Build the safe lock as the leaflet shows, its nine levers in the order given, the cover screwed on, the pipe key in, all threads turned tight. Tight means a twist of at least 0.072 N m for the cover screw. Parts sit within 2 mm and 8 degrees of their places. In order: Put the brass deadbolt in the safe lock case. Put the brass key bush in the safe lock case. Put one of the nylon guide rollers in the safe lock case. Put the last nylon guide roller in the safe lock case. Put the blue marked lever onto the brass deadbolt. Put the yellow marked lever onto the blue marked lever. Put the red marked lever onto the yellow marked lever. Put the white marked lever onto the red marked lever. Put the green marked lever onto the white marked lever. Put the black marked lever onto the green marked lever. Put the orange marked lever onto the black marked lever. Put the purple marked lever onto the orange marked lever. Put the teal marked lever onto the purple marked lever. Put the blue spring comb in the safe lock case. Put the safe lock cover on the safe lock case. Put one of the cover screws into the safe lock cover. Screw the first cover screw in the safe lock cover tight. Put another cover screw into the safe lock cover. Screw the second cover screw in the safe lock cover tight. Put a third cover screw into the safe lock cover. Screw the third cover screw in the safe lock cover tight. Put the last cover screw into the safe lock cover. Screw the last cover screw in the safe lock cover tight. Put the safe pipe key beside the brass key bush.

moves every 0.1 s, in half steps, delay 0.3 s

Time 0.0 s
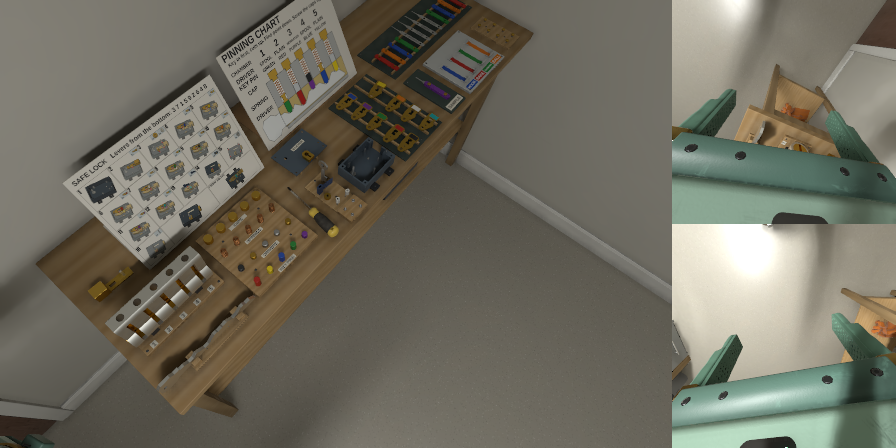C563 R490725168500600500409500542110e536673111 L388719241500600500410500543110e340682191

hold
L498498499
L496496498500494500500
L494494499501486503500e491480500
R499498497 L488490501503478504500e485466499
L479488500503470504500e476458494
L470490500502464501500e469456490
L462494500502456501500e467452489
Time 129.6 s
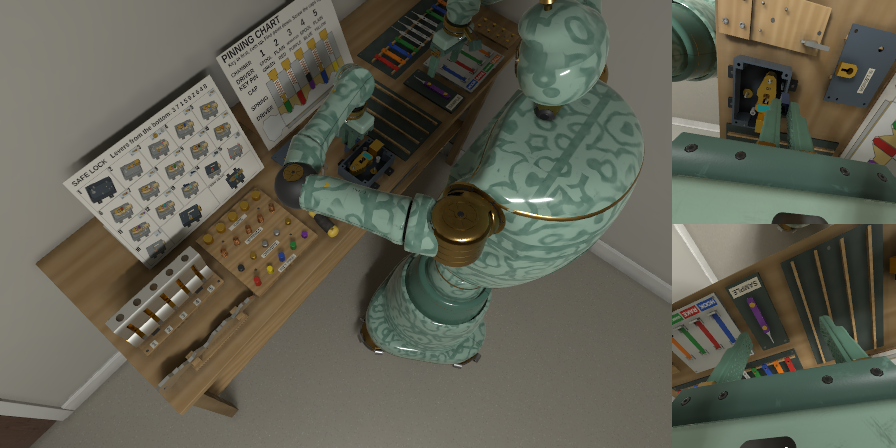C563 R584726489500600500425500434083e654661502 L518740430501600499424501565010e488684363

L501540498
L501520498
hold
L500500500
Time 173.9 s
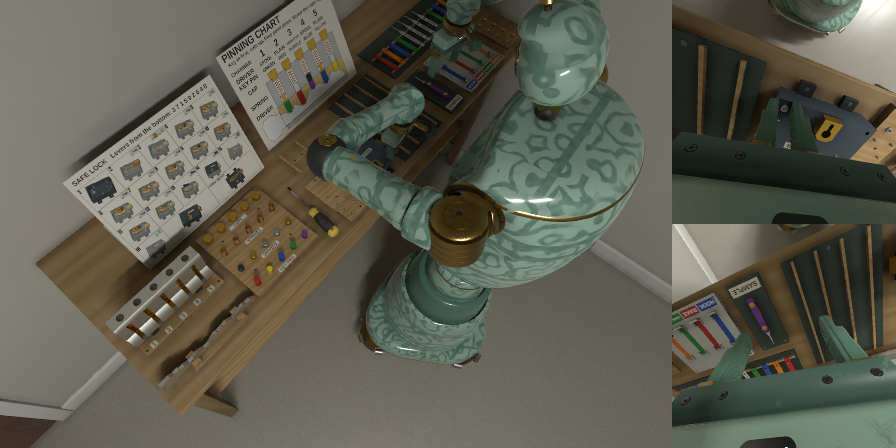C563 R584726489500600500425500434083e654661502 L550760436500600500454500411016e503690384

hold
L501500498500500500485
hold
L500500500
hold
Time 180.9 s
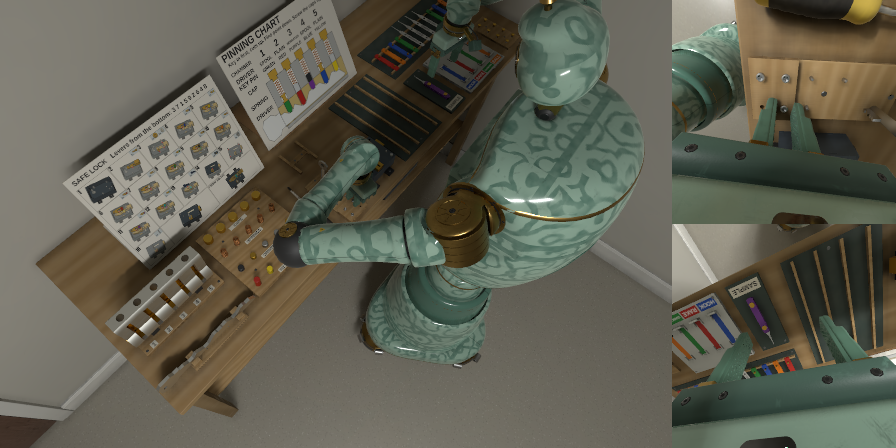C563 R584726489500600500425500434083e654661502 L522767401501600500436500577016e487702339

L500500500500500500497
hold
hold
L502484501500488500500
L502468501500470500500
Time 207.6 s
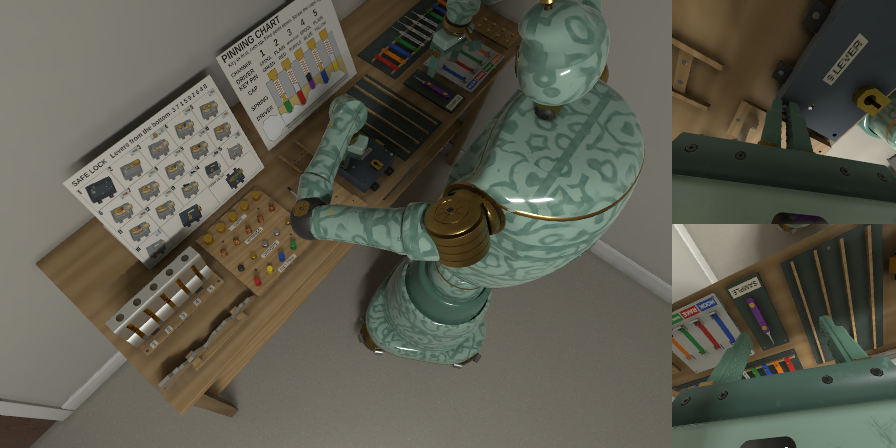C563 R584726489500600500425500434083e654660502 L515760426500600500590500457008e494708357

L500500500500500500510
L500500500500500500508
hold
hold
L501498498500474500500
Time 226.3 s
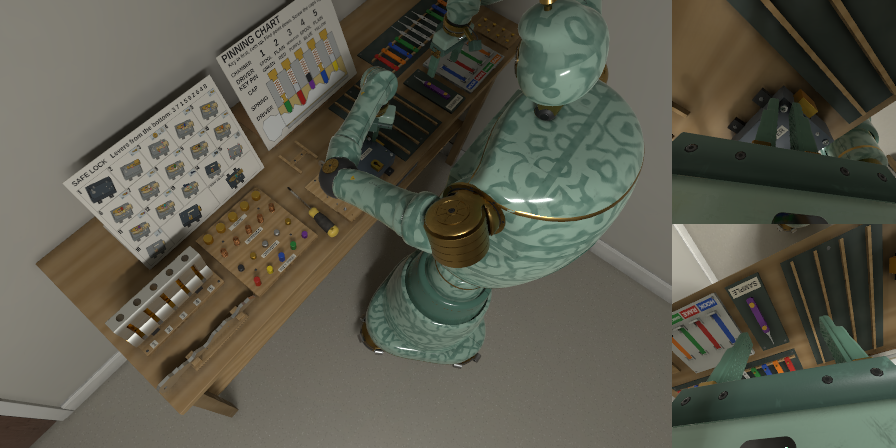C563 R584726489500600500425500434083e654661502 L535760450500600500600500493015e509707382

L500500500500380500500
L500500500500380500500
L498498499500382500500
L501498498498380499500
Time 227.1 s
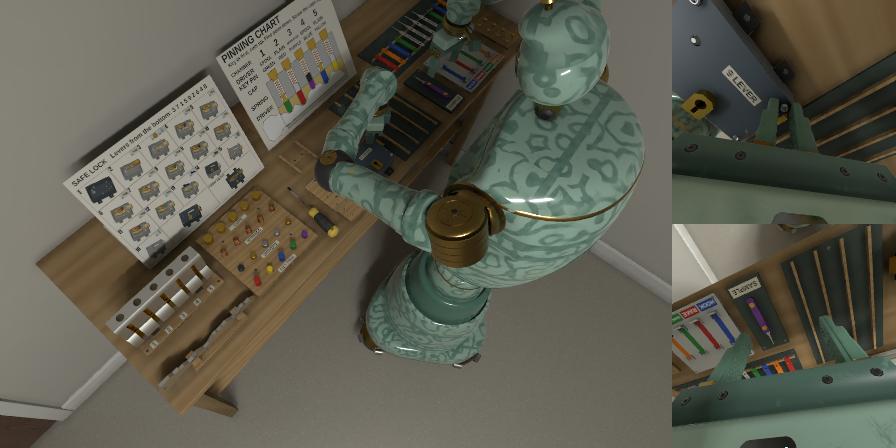C563 R584726489500600500425500434083e654660502 L535760449501600499487501599015e507702383

L501500498500382500500
L500498500500380500500e496490503
L501498498500380500500
L501500498500380500500
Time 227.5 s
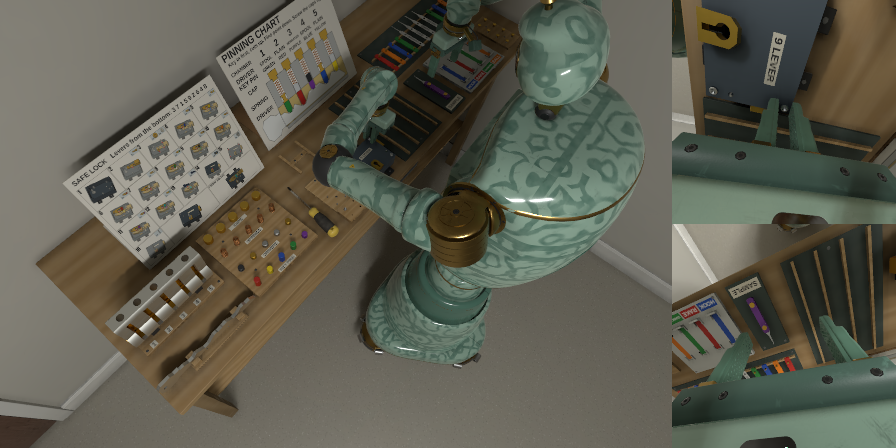C563 R584726489500600500425500434083e654660502 L535760449500600499415501553015e506698384

L500500500500380500500
L503500499500380500500
L501498498500380500500
L501498498500380500500
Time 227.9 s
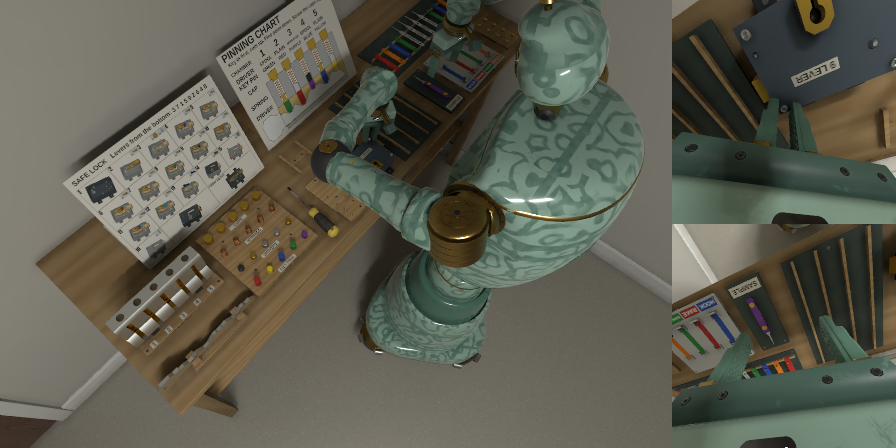C563 R584726489500600500425500434083e654661502 L534760449500600499402500479015e505695384

L500498500500380500500
L500500500500390500500
L500498500500428500500
hold
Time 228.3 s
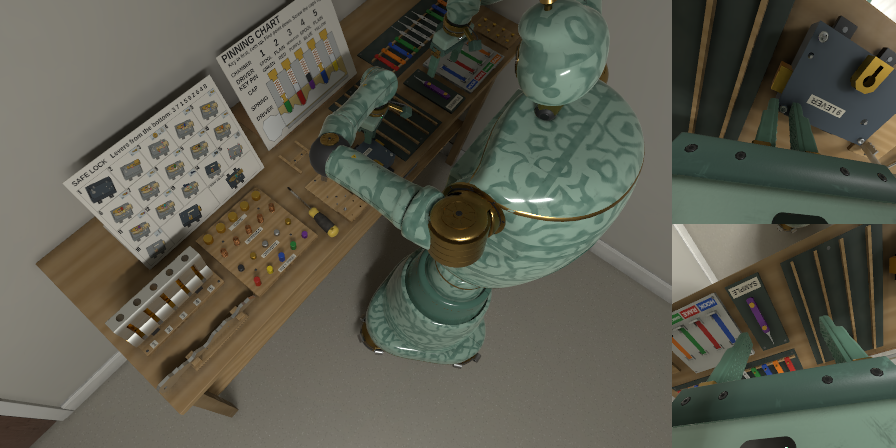C563 R584726489500600500425500434083e654661502 L535760449500600499464499407015e504690385

L501498498500496500500
hold
L500500500
L500500500500500500485
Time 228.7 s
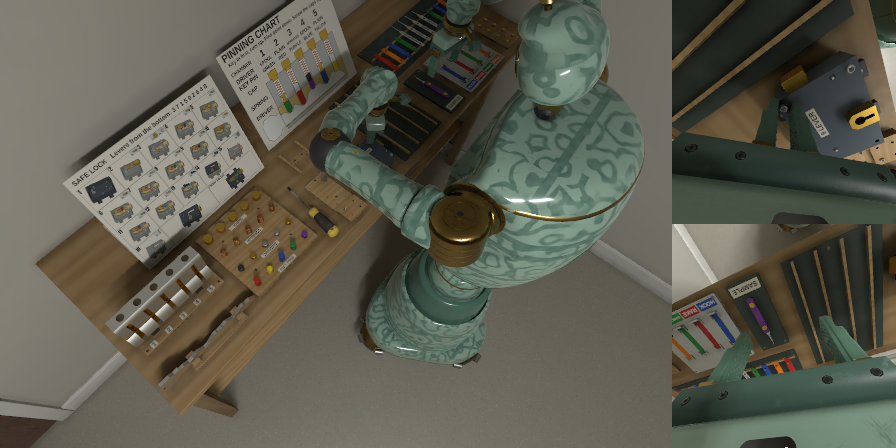C563 R584726489500600500425500434083e654661502 L535760449500600499506499400015e504688386

hold
hold
hold
L501498498500510500500
L501500498500550500500
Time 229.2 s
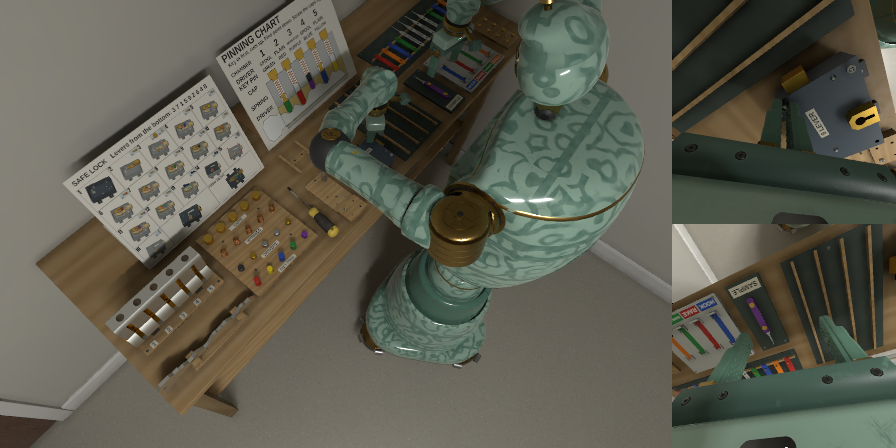C563 R584726489500600500425500434083e654661502 L535760449500600499506499400008e504688386

L500500500501594498500
L500500500501614498500
L500500500500620500500
L500500500500620500500
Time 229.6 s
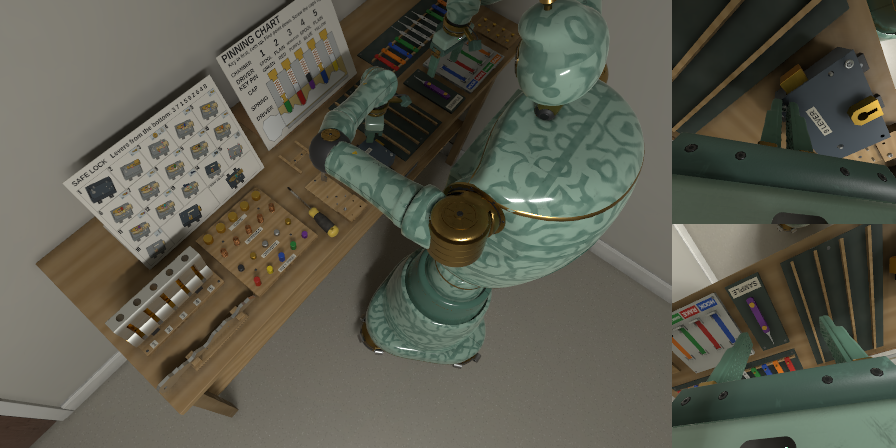C563 R584726489500600500425500434083e654661502 L535760449500600499491499400008e504688386

L500500500500620500500
L500500500501620498500
L500500500501622498500
L500500500500620500500
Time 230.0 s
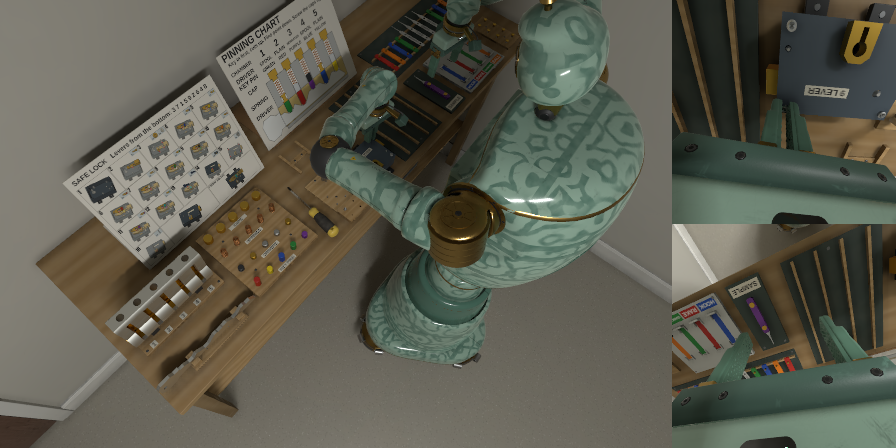C563 R584726489500600500425500434083e654661502 L534760449500600499418500442008e505693385

L500500500502618501500
L502500501501622498500e506524494
L502500501501622498500
L502500501500620500500
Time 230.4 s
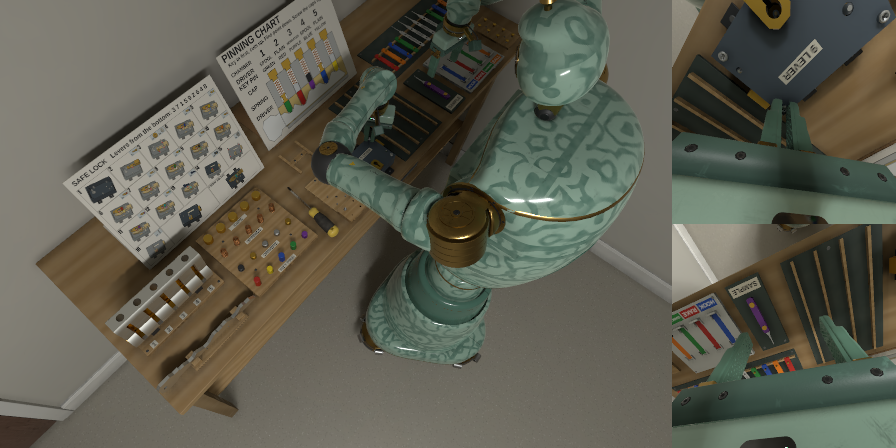C563 R584726489500600500425500434083e654661502 L534760449500600499404501527008e505696384

L502500501502620501500
L502500501503620499500
L502500501501620498500
L501500498500620500500
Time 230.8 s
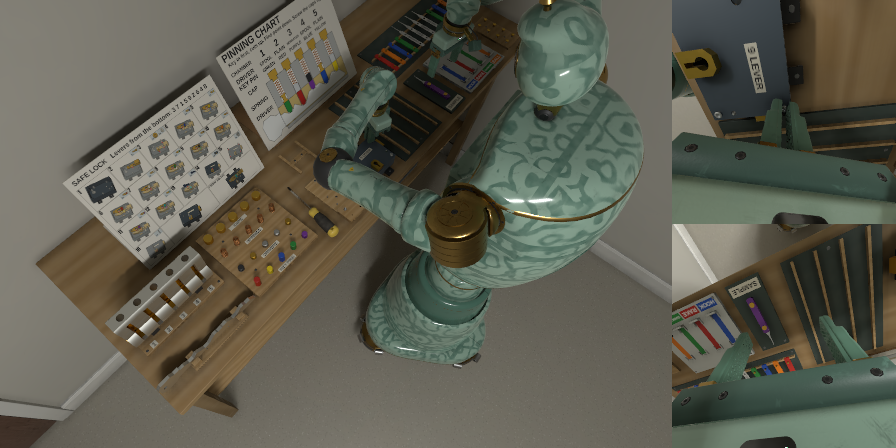C563 R584726489500600500425500434083e654661502 L534760449500600499461501592008e507700383

L501500498500620500500
L501500498500620500500
L501500498501622498500
L501500498501618498500
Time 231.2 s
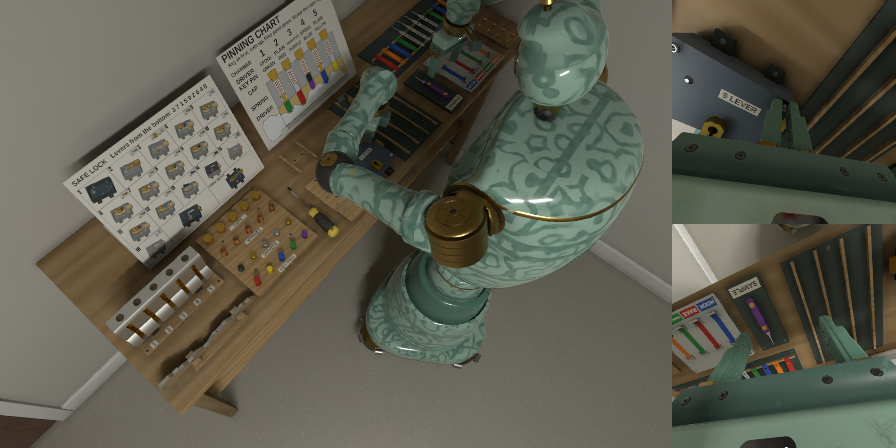C563 R584726489500600500425500434083e654661502 L534760449500600499547501589008e508703383

L501500498500618500500
L501500498500622500500e512516499
L501500498500612500500
L501500498500572500500
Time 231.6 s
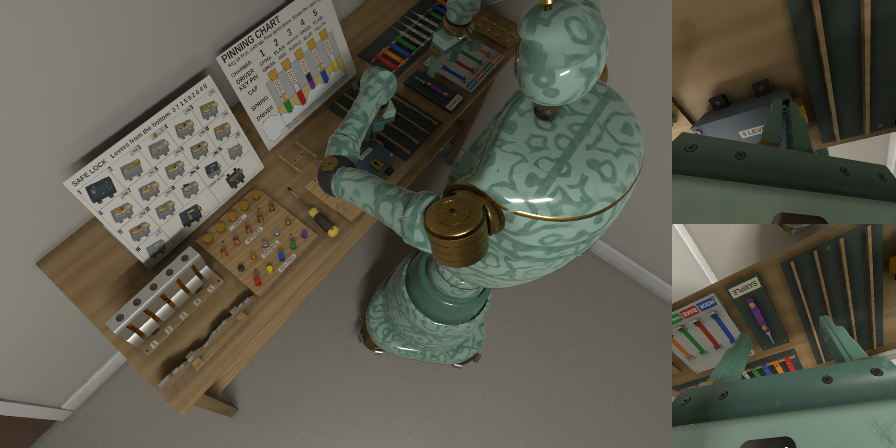C563 R584726489500600500425500434083e654661502 L534760450500600500598500521008e509706382

hold
hold
hold
L501500498498500499510
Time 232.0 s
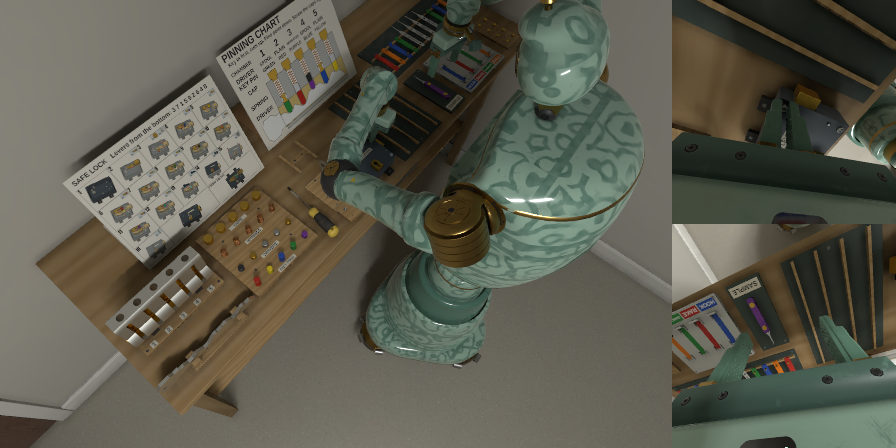C563 R584726489500600500425500434083e654661502 L535760450500600500586500449008e510708381

L501500498500500500508
L500500500500500500500
hold
L500498500500474500500
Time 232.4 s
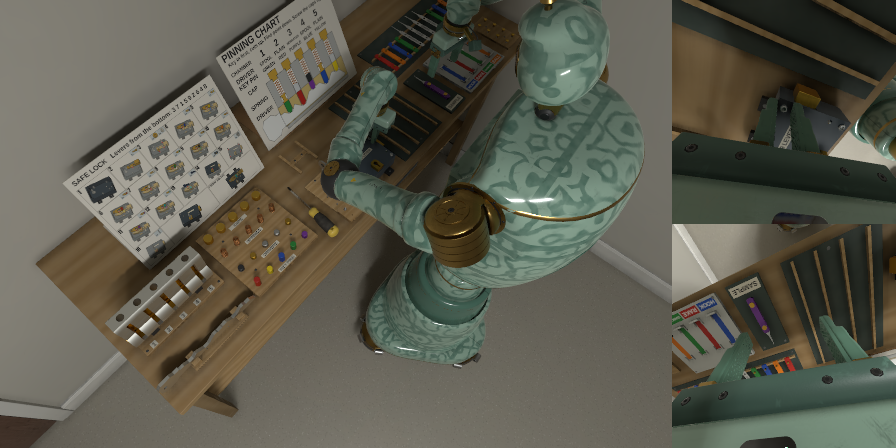C563 R584726489500600500425500434083e654661502 L535760449500600499585499447017e510708382

L501498498500426500500
L501498498500392500500
L500498500500382500500
L500500500500380500500
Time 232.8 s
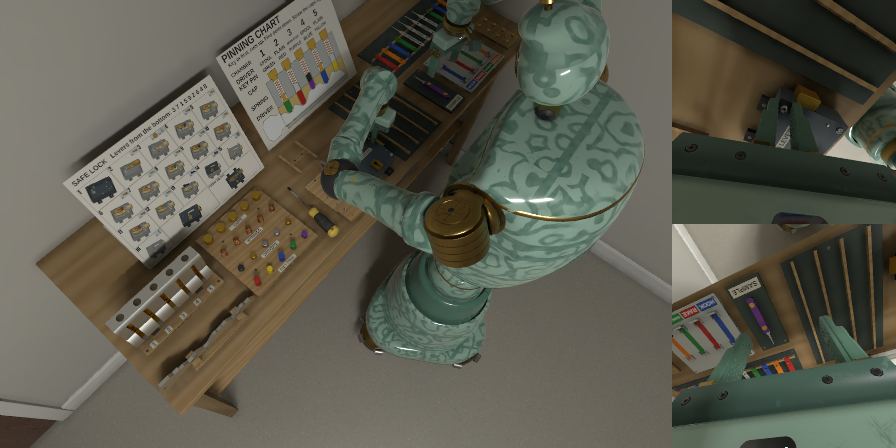C563 R584726489500600500425500434083e654661502 L535760450500600499592499460016e510708382

L498500499499380502500
L499498497499380502500
L501498498500378500500e495492502
L500498500500380500500
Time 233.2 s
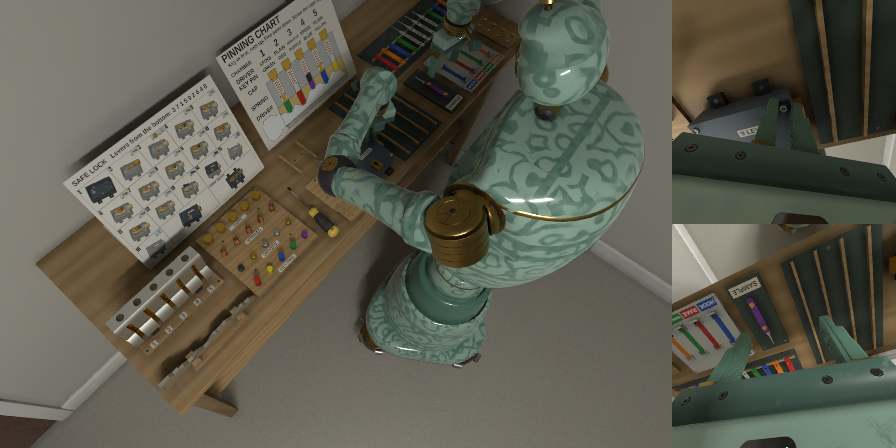C563 R584726489500600500425500434083e654661502 L535760450501600499590500544016e509706382

L500500500500380500500
L500500500500380500500
L501498498500380500500
L501498498500380500500
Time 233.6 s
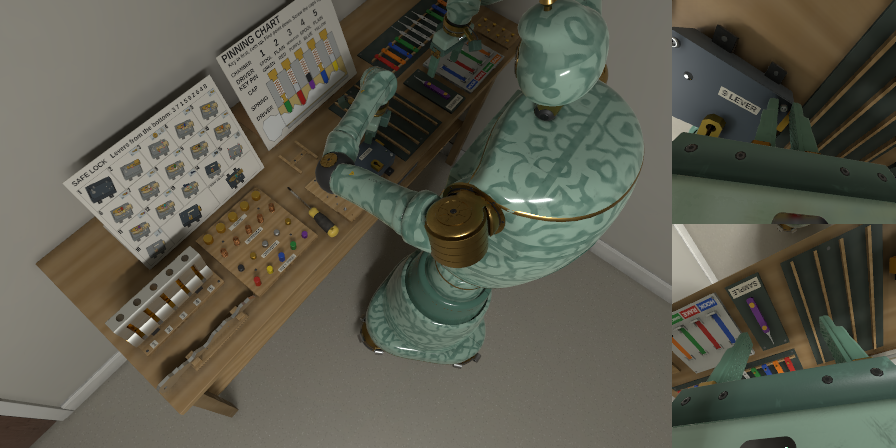C563 R584726489500600500425500434083e654661502 L534760449500600499523501597016e507703383

L501498498498380499500
L500498500498380499500
L500500500500378500500
L500498500499380502500
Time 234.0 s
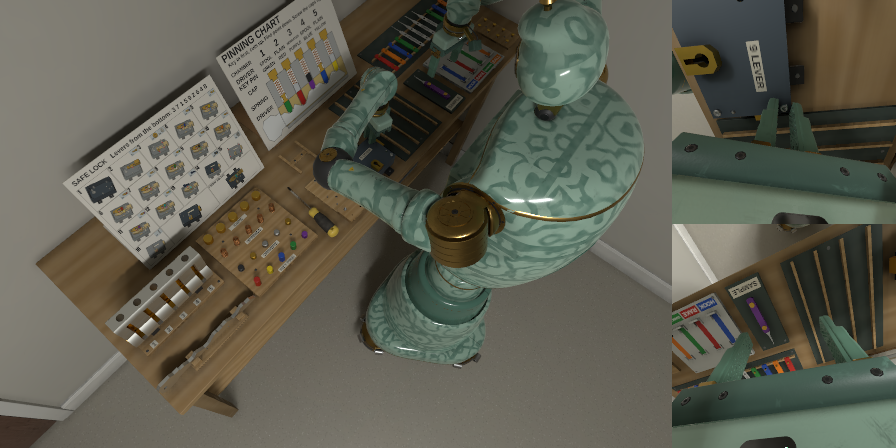C563 R584726489500600500425500434083e654661502 L535760449500600500439500579016e506700383

L501500498500380500500
L501498498500378500500
L501500498500380500500e497488501
L500498500500378500500
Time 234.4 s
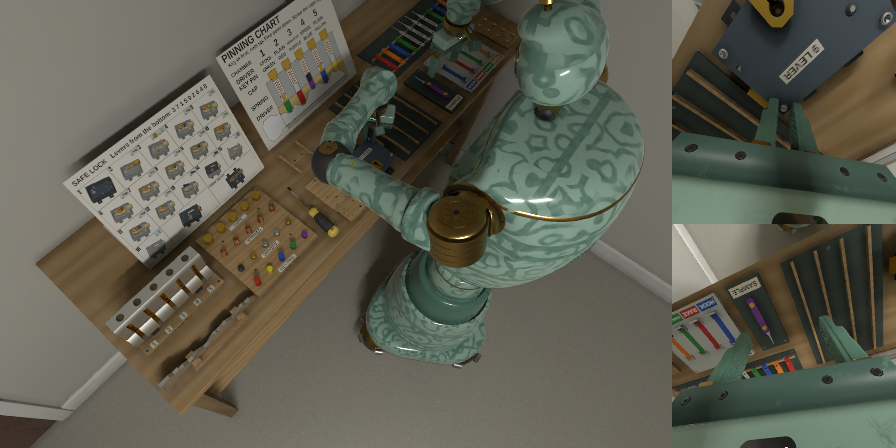C563 R584726489500600500425500434083e654661502 L534760450500600499400500502016e505696384

L503500499500380500500
L501500498500382500500
L500498500500378500500
L500498500500406500500
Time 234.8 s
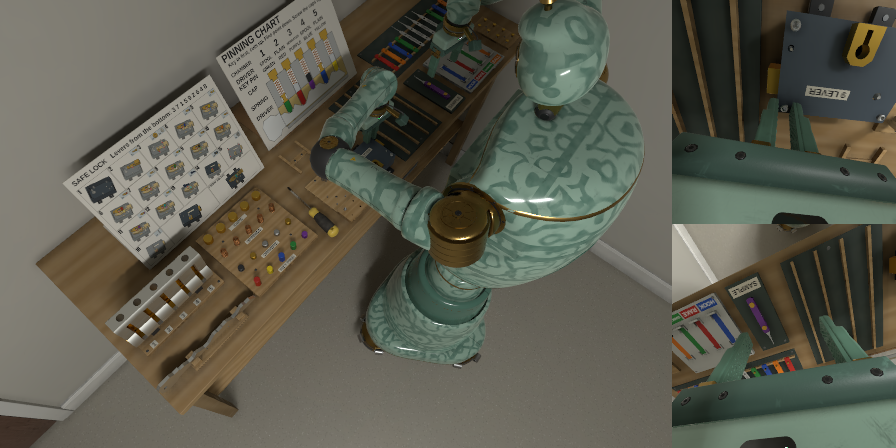C563 R584726489500600500425500434083e654661502 L534760449500600499435500424016e505692385

L501498498500454500500
hold
hold
L500500500500500500500
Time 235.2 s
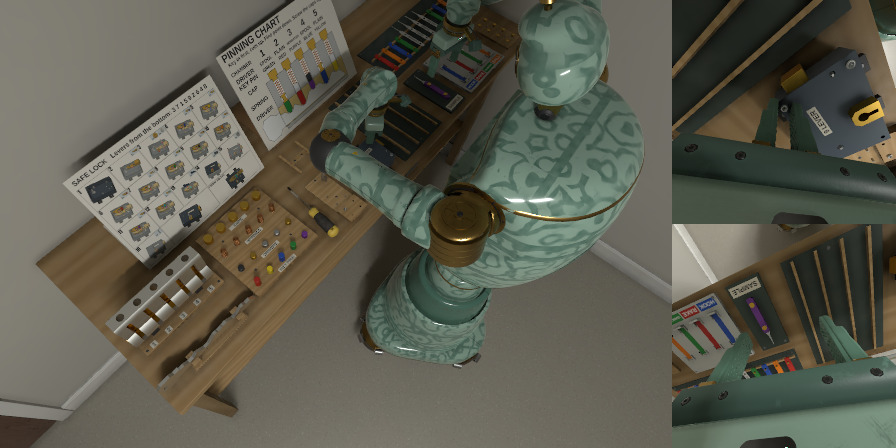C563 R584726489500600500425500434083e654661502 L534760449500600499504499400016e504688386

hold
L500500500500500500485
hold
L501498498
hold
L500498500500526500500
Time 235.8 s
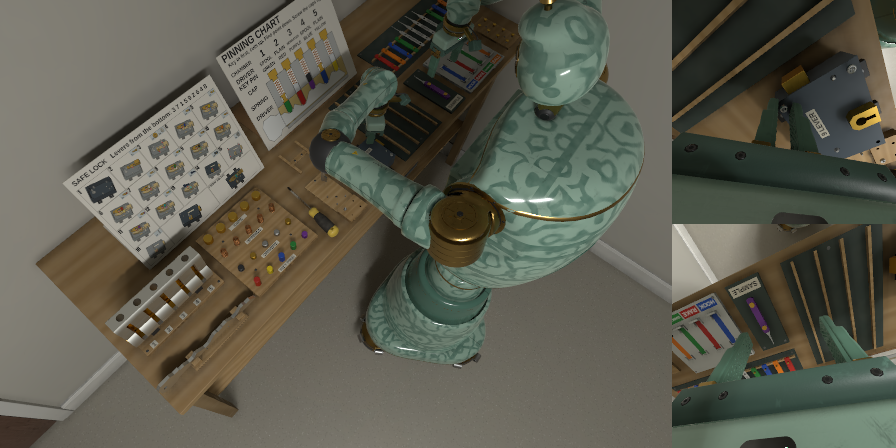C563 R584726489500600500425500434083e654661502 L534760449500600499506499400010e504688386

L500498500500574500500
L500498500500608500500
L500498500501620498500
L500498500501620498500
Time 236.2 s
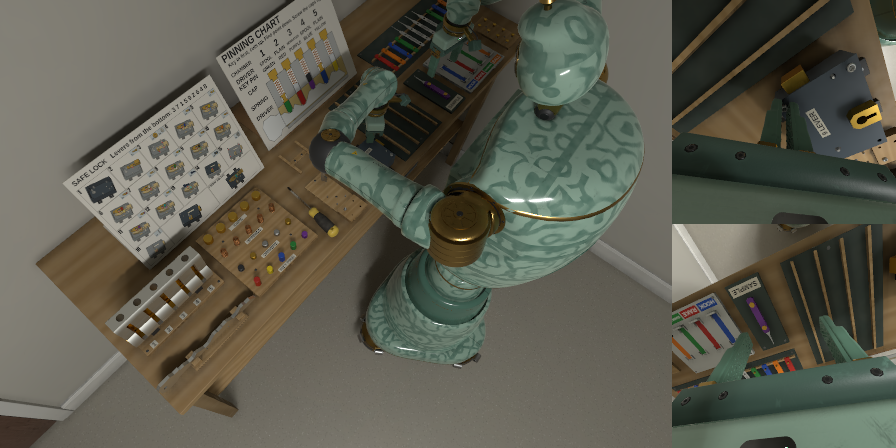C563 R584726489500600500425500434083e654661502 L534760449500600499499499400008e504688386

L500498500500620500500
L500498500500620500500
L500498500500620500500
L500498500501622498500
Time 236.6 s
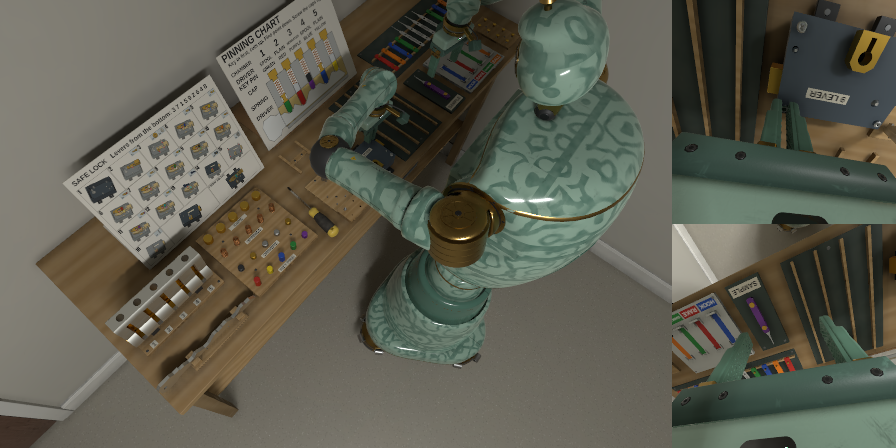C563 R584726489500600500425500434083e654661502 L534760449501600499425500434008e505692385

L500498500501622498500
L500498500500620500500
L500498500502620501500
L500498500503620499500
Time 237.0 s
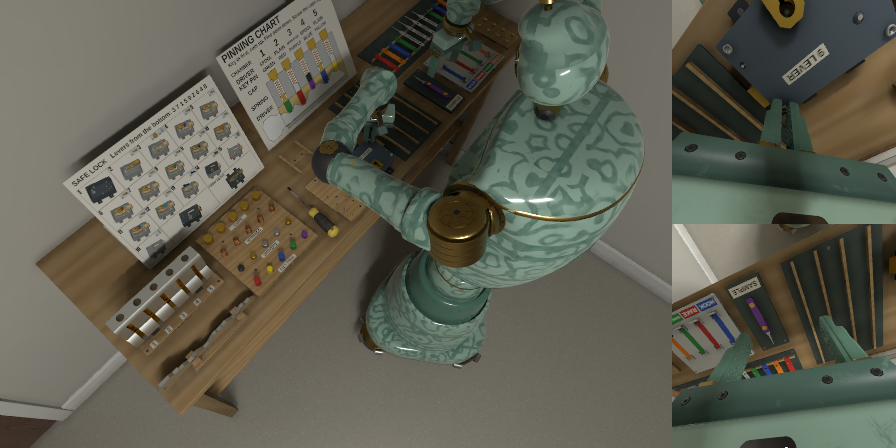C563 R584726489500600500425500434083e654661502 L534760449501600499401501517008e505696384

L500498500501620498500e507522495
L500498500500620500500
L500498500502622501500
L500498500502620501500
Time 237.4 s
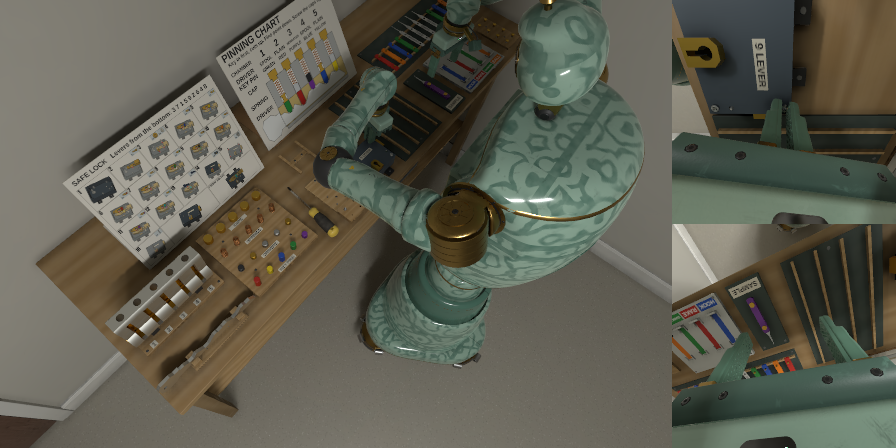C563 R584726489500600500425500434083e654661502 L534760449501600499450501587008e506700383

L500498500500620500500
L500498500500620500500
L500498500501620498500
L500498500501620498500
